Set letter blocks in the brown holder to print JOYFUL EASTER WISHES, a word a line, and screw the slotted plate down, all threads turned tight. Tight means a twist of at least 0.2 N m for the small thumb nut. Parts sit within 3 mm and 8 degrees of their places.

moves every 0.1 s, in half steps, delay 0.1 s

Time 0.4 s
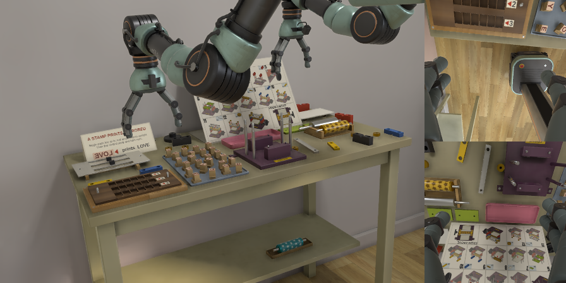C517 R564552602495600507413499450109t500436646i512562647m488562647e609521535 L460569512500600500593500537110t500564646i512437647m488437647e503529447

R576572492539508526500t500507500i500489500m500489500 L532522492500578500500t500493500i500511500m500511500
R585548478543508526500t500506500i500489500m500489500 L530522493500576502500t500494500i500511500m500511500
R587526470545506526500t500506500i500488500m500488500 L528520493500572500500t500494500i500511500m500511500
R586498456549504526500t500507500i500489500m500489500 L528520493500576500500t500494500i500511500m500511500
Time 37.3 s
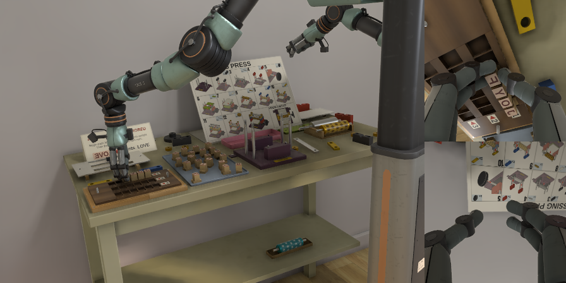C517 R576544662448558563422499437029t500476646i512522647m488522647e656537569 L430609538502600498505502600006t500512646i512493644m488484648e496524505

L504480500t500504499i500495500m500496499
L508466500500504500500t500504499
L526460503500516500500t500504500i500496501m500499500
L552464507500530500500i500496502m500501500
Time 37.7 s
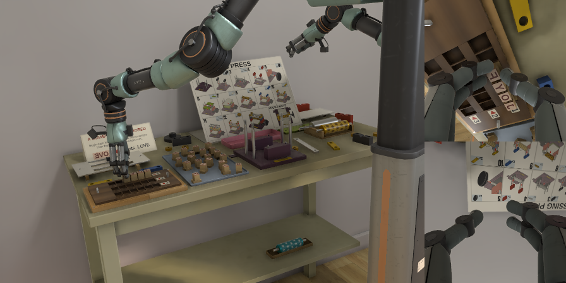C517 R576544662448558563422499437029t500476646i512522647m488522647e656537569 L431604538502600498508502600014t500516645i512489644m488481647e497524500

L589476514502552500500i500496502
L617492518502572500500i500496501
L635498522502582500500
L639498523502586500500
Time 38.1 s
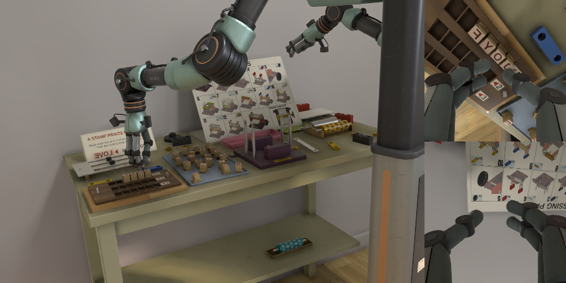C517 R576544662448558563422499437029t500476646i512522647m488522647e656537569 L451601541500600498549502587017t500518645i512484646m488482647e511530488

L637498523502586498500
L635498524502584498500
L639498523502586498500
L633500522500582498500
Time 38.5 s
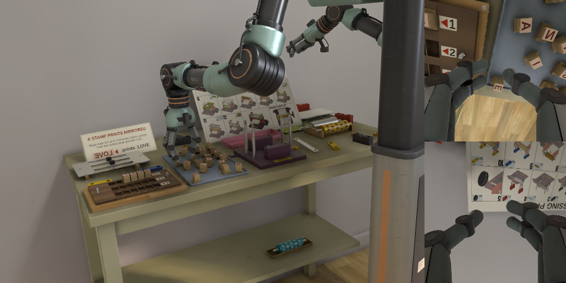C517 R576544662448558563422499437029t500476646i512522647m488522647e656537569 L481601546499600499592501540018t500518645i512483646m488482647e532536484

L611506519500570498500
L583514514502552500500
L548522508502532500500
L520524501500514498500
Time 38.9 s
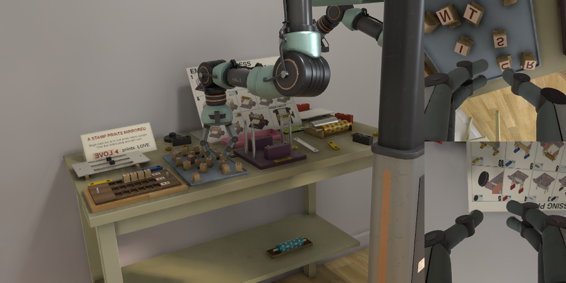C517 R577544662448558563422499437029t500476646i512522647m488522647e656537569 L503603550499600500600501495018t500518645i512483646m488482647e552538488

L504516500
hold
hold
L502498498
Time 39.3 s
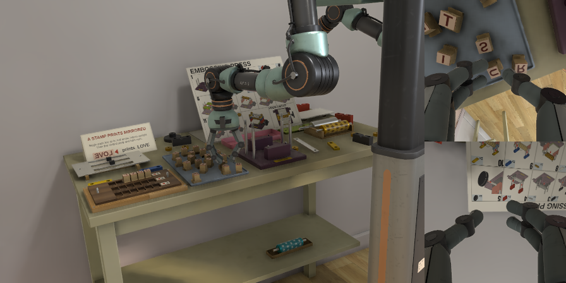C517 R576544662448558563422499437029t500476646i512522647m488522647e656537569 L504606550500600500600500491018t500518645i512483646m488482647e553539489

hold
L500500498
L500504498
L500512498
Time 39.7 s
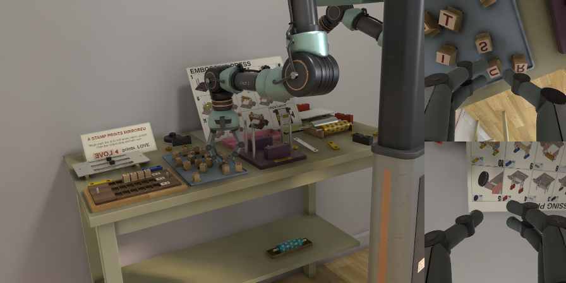C517 R576544662448558563422499437029t500476646i512522647m488522647e656537569 L504606550500600500600500491018t500518645i512483646m488482647e553538488

L500516498
L500516500500500502500
L502514500
hold
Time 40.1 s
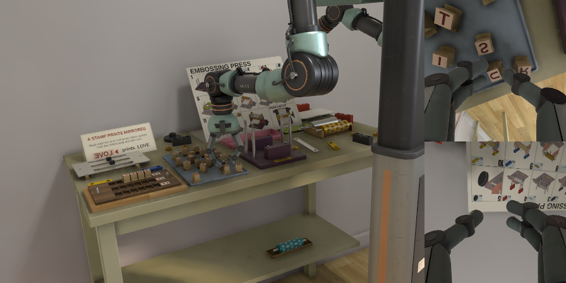C517 R576544662448558563422499437029t500476646i512522647m488522647e656537569 L504609550500600500600500491018t500518645i512483646m488482647e553539489

hold
hold
L500500500t500495500i500504500m500506499
hold
Lt500495500
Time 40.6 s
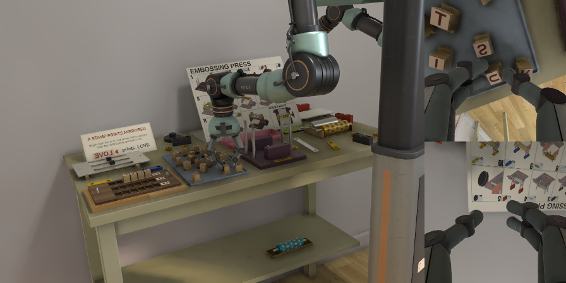C517 R576544662448558563422499437029t500476646i512522647m488522647e656537569 L504610550500600500600500491014t500516645i512485646m488484647e553539489

L502496500t500499500i500501500m500501500
L502484498t500497498i500501499m500502499
L500470498t500494497i500503499m500505498
L494452498500496500500t500492496i500505498m500507497
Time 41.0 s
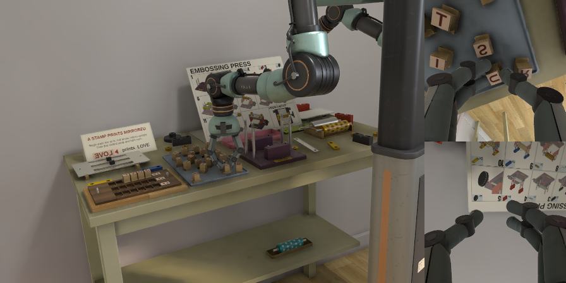C517 R576544662448558563422499437029t500476646i512522647m488522647e656537569 L504607550499600500600501492009t500513645i512488646m488485647e553538489

L486440497500490500500
L462450492500478500500t500494498m500508497
L435468487500462502500
L405486483498444502500
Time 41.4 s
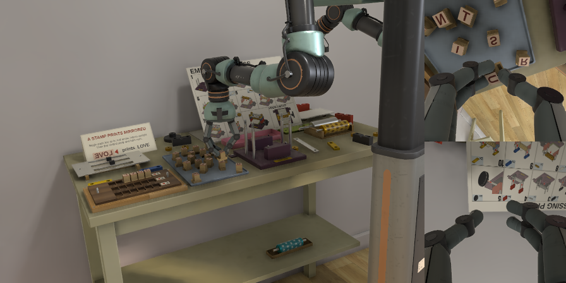C517 R577544662448558563422499437029t500476646i512522647m488522647e656537569 L498598549499600500600501503006t500512644i512491644m488485646e542537484

L385496478498432502500
L375498476498428502500
L375498476498426502500
L377498478498426504500
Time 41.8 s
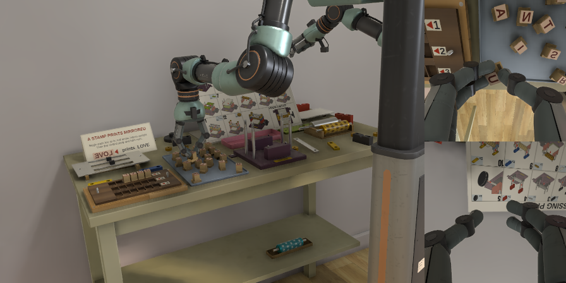C517 R576544662448558563422499437029t500476646i512522647m488522647e656537569 L473597544499600497586503551006t500512644i512492644m488485647e519532483

L379498478498426504500
L381496478496428502500
L381498478496428502500
L387504479496432502500
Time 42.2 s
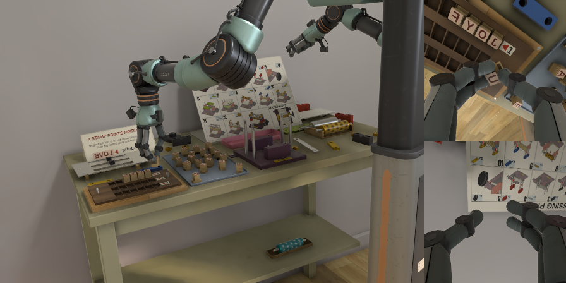C517 R576544662448558563422499437029t500476646i512522647m488522647e656537569 L445597539500600494546505589006t500512644i512492644m488485647e503526492

L403510481496442502500
L429514485498456502500
L460518492498474502500
L486512497498488502500
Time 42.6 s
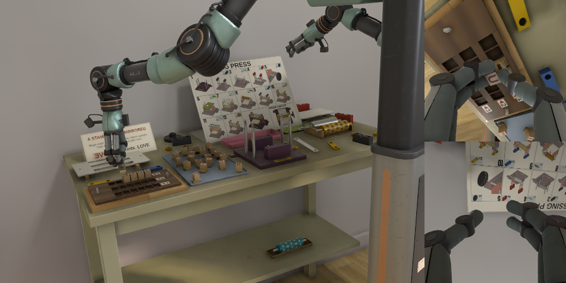C517 R576544662448558563422499437029t500476646i512522647m488522647e656537569 L426600536502600493508507599006t500512644i512492644m488485647e493521505

hold
hold
Lm500509497
L502498500
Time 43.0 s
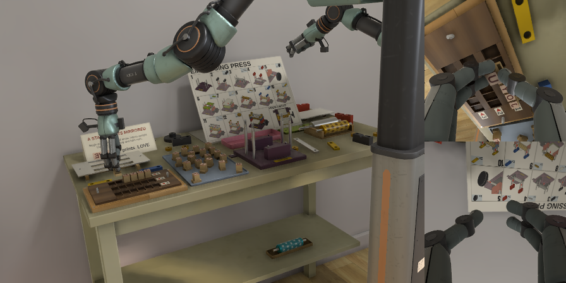C517 R576544662448558563422499437029t500476646i512522647m488522647e656537569 L425601536502600493505507600006t500512644i512492644m488485647e493521506

hold
L502502500500502500500
L502512502500504498500
L504518502
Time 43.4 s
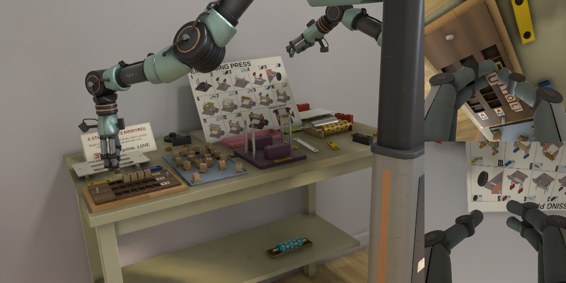C517 R576544662448558563422499437029t500476646i512522647m488522647e656537569 L425602536502600492506507600006t500512644i512492644m488485647e492521507

L504520500500502498500
L504518500
L502516500
L502512500
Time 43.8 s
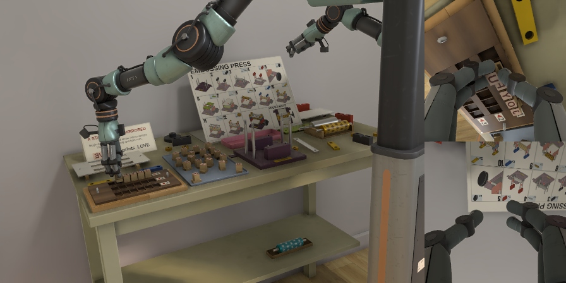C517 R576544662448558563422499437029t500476646i512522647m488522647e656537569 L425606536504600492508507599006t500512644i512492644m488485646e492520511

L502508500
L502506500
hold
hold
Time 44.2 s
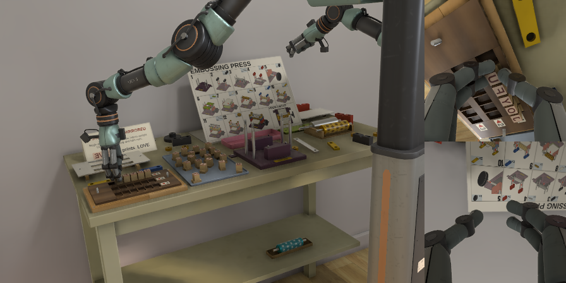C517 R576544662448558563422499437029t500476646i512522647m488522647e656537569 L425609536504600492508507599006t500512644i512492644m488485646e491520512

hold
Lt500498499m500505498
L502496500t500501500m500501500
L502494500t500502500i500498500m500498500
L502492498t500503500i500497500m500497500
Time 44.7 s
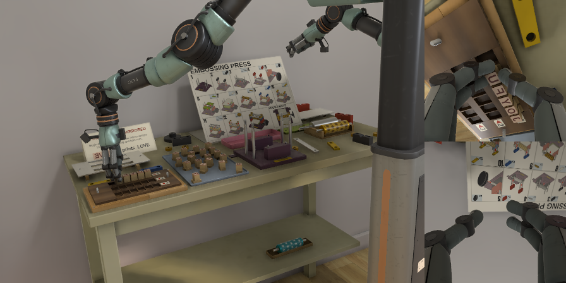C517 R576544662448558563422499437029t500476646i512522647m488522647e656537569 L425608536503600492508507599008t500513645i512492644m488484647e491520512

L504482498
L506468502
L519460515502510502500t500502500i500496501m500501500
L536462532502522500500t500502501i500495502m500501500
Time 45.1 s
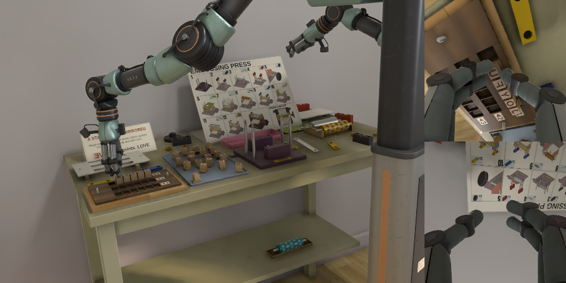C517 R576544662448558563422499437029t500476646i512522647m488522647e656537569 L426603538503600493510507599013t500515645i512489644m488482647e493522507

L561476557502538500500t500502501i500495502
L580492578504550500500t500502501
L594498590504558500500i500498501
L597498593504562500500
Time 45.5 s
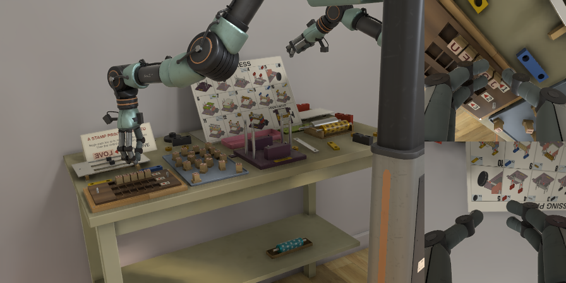C517 R576544662448558563422499437029t500476646i512522647m488522647e656537569 L442600553500600494544505590017t500518645i512484646m488483647e503529507

L599498595506562500500
L597498593506560500500
L595498594504562498500
L590500590504560498500
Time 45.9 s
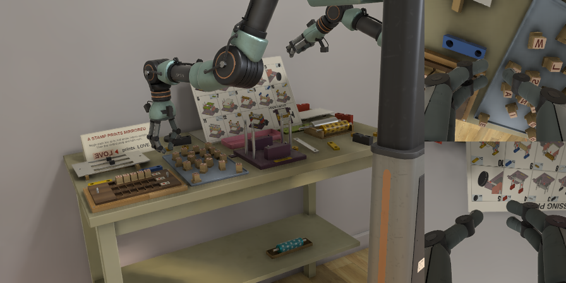C517 R576544662448558563422499437029t500476646i512522647m488522647e656537569 L463600574499600498580502560017t500518646i512483647m488483647e518537518

L576508574504548498500
L559518555502538498500
L534524530502522498500
L515522511502510500500
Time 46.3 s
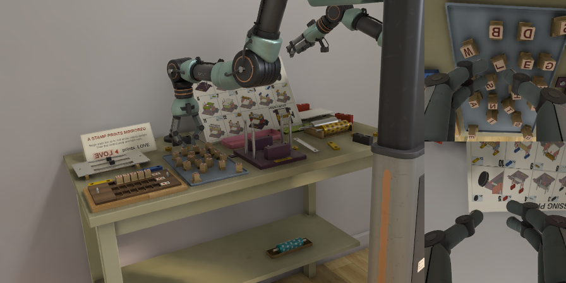C517 R576544662448558563422499437029t500476646i512522647m488522647e656537569 L476604587500600500594500535017t500518646i512483647m488483647e528538527

L502514500
L500504498
hold
hold
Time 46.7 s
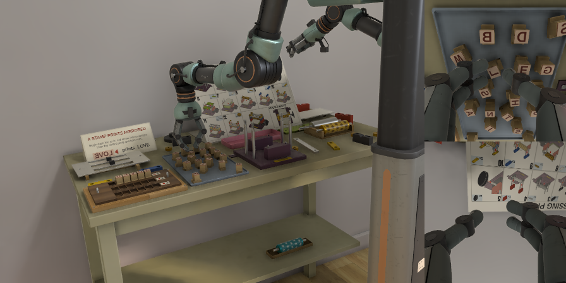C517 R576544662448558563422499437029t500476646i512522647m488522647e656537569 L476606587500600500594500534017t500518646i512483647m488483647e528538527

L500510498
L500520498
L500520498500500498500
L502516498
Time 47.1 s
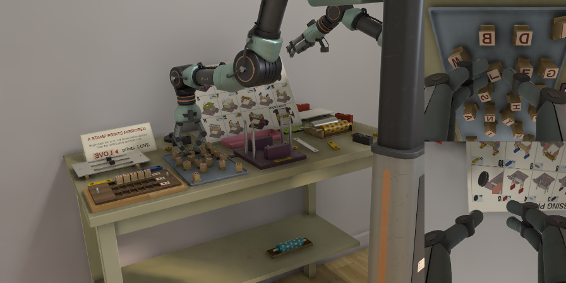C517 R576544662448558563422499437029t500476646i512522647m488522647e656537569 L476609587501600500594499534017t500518646i512483647m488483647e527538528

hold
L502502498
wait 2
Lt500496500i500504500m500504500
L500500498t500495500i500505500m500505500
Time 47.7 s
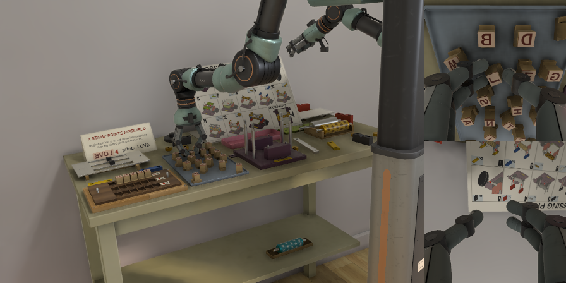C517 R576544662448558563422499437029t500476646i512522647m488522647e656537569 L476610587501600500594499534017t500518646i512483647m488483647e527538528

Lt500495500i500505500m500505500
L502494500t500498499i500501499m500501499
L502480500t500496498i500502499m500503499
L502466498t500493497i500504498m500506498
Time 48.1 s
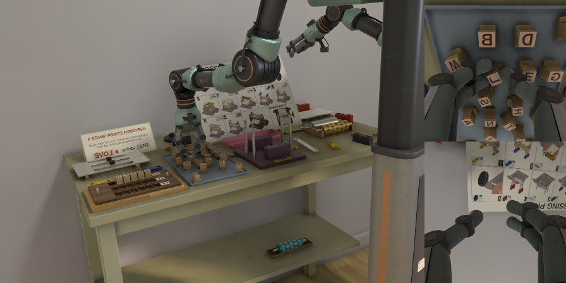C517 R576544662448558563422499437029t500476646i512522647m488522647e656537569 L476610587501600500594499534010t500514646i512488646m488486647e527538528

L494446492500496502500t500493497i500505498m500507497
L485434481498488502500t500493497m500508497
L460448460498474502500t500494498i500503499m500509497
L437474437498462500500
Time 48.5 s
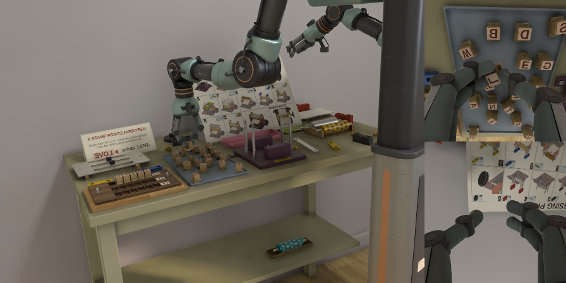C517 R576544662448558563422499437029t500476646i512522647m488522647e656537569 L471598583499600500590501543006t500512644i512492644m488486647e524538523

L418492416498450500500
L403498405496442502500
L401498403496440502500
L403496405496440502500
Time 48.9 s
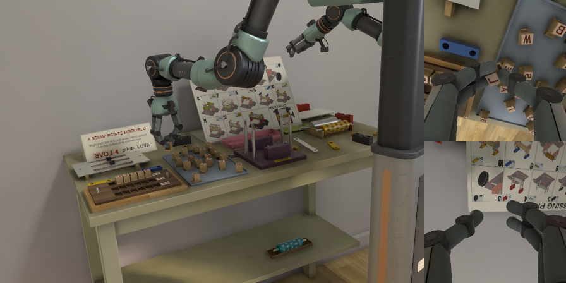C517 R576544662448558563422499437029t500476646i512522647m488522647e656537569 L454597566499600497570503571005t500512645i512493644m488486647e510533511

L403498405496438502500
L405498406494440502500
L407500408494442502500
L416508418496448500500
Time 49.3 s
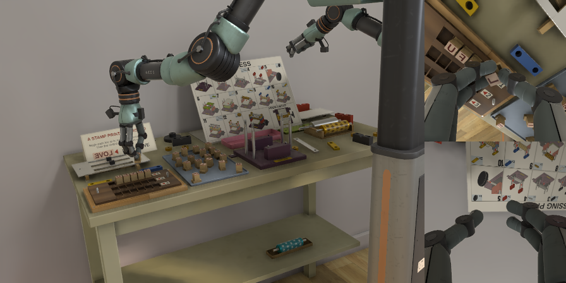C517 R576544662448558563422499437029t500476646i512522647m488522647e656537569 L433597545501600493531506595005t500512645i512493644m488486647e496524505

L437516437498462500500
L462518462498476502500
L487512483498490502500m500510496
L500502494
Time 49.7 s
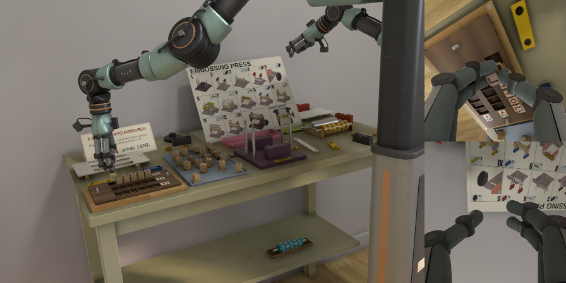C517 R576544662448558563422499437029t500476646i512522647m488522647e656537569 L420601534503600492506507600005t500512645i512493644m488486647e489518509

hold
hold
hold
hold
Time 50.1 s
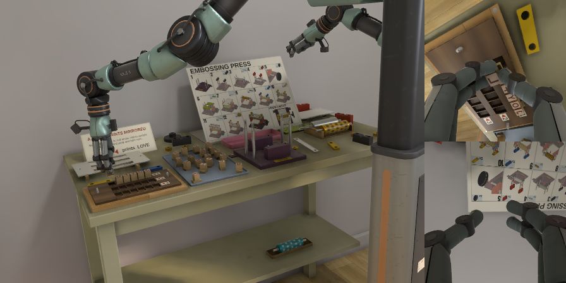C517 R576544662448558563422499437029t500476646i512522647m488522647e656537569 L420601533502600492506508600005t500512645i512493644m488486647e489518509

L504498502
hold
hold
hold
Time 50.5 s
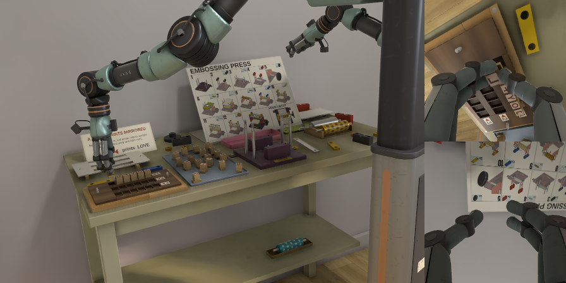C517 R576544662448558563422499437029t500476646i512522647m488522647e656537569 L421601533502600492506508599005t500512645i512493644m488486647e489518509

L502506500502498500500
L502516502504498498500
L502520502504500500500
L502518500
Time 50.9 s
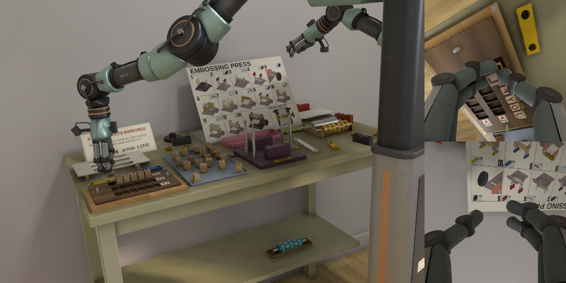C517 R576544662448558563422499437029t500476646i512522647m488522647e656537569 L421604534503600494506506600005t500512645i512493644m488486647e489517511

L502516498
L502512500500500500500
L504510502
L504508502
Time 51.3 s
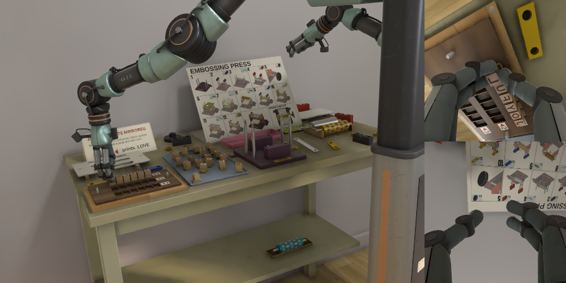C517 R576544662448558563422499437029t500476646i512522647m488522647e656537569 L421608534503600494506506600005t500512645i512493644m488486647e488516514

L502504500
hold
hold
hold
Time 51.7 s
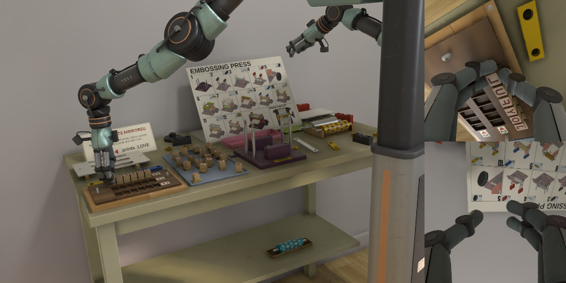C517 R576544662448558563422499437029t500476646i512522647m488522647e656537569 L421609534503600494506506600005t500512645i512493644m488486647e487515516

hold
hold
L502496498
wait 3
Lt500497499m500505498
L502494500t500499500m500501500
Lt500502500i500498500m500498500
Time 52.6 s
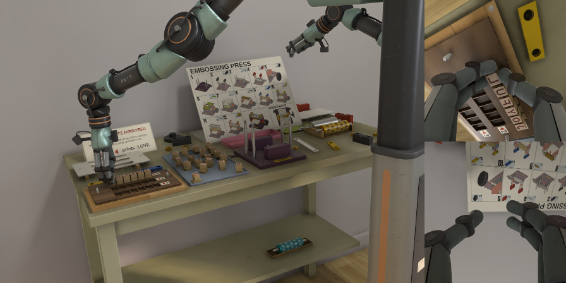C517 R576544662448558563422499437029t500476646i512522647m488522647e656537569 L420609534503600494506506600006t500512645i512493644m488485647e487515515

L504492500t500503500i500497500m500497500
L504480500t500504499i500496500m500497499
L504464502t500503500m500498500
L513444517502500500500i500495501m500499500
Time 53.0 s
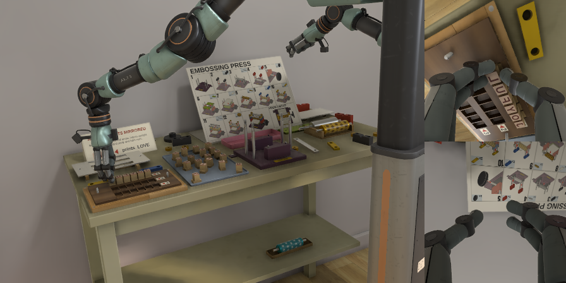C517 R576544662448558563422499437029t500476646i512522647m488522647e656537569 L420606534503600494506506600012t500516645i512491644m488483647e489517512

L524426533t500502501i500495502
L541416558502502500500i500495502m500501500
L558408589502504502500i500496502
L571408611504504502500i500497501
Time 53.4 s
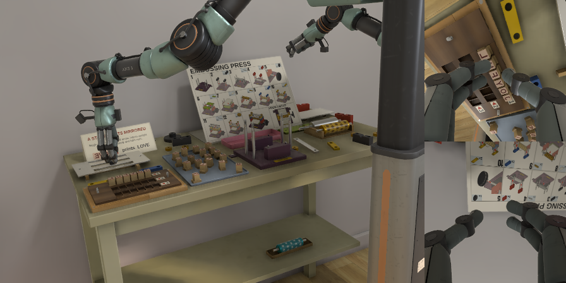C517 R576544661448558563422499437029t500476646i512522647m488522647e656537569 L427590543502600495507505600017t500518645i512485646m488482647e493522505

L574410617
L574426617504502500500
L574448619504504502500
L569472611504504502500
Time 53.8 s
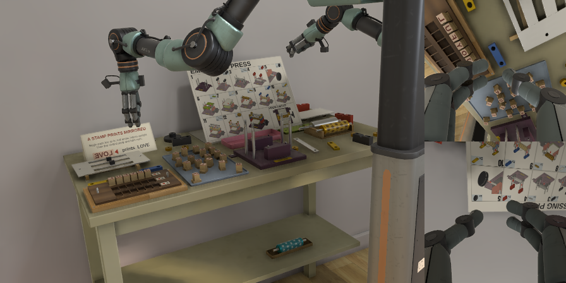C517 R576544662448558563422499437029t500476646i512522647m488522647e656537569 L444572572500600498509502600018t500518646i512483647m488483647e500527518

L567488603
L554496581502502500500
L535498552502502500500
L517498525
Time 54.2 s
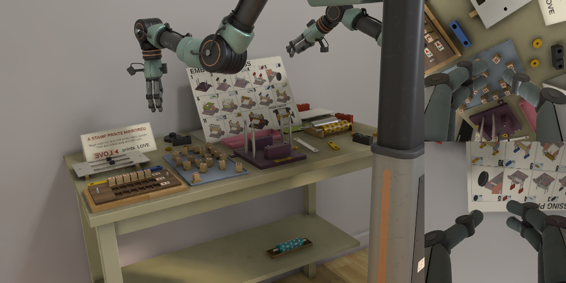C517 R576544662448558563422499437029t500476646i512522647m488522647e656537569 L454571589500600499511501599018t500518646i512483647m488483647e508529533

L506498508
hold
hold
hold
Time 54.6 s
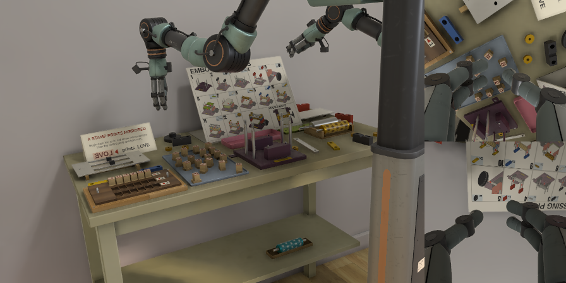C517 R576544662448558563422499437029t500476646i512522647m488522647e656537569 L456571591500600500511500599018t500518646i512483647m488483647e509529534

L502498498
B498500501
B488498506
B473494513
